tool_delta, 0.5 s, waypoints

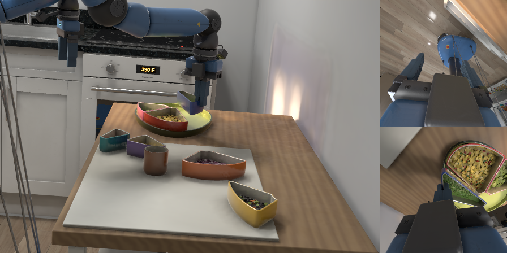R 63 407 1753, 0 100 -1, -90 0 43, 4. L -353 350 1938, 0 100 0, 43 0 -90, 94. Base. Camera 505, 2 27 96, 100 -8 0

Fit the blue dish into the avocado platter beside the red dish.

R487505509499499507497 L500500500 B500500500
